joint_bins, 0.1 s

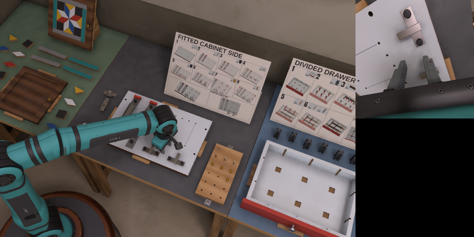R joints 53 0 106 0 74 -120, 412 -476 60, 0 -1 -100, -92 40 0, 34. Camera -249 -678 1425, 51 11 -85, 21 -98 -1

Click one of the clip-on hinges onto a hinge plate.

120 125 131 128 128 152 79
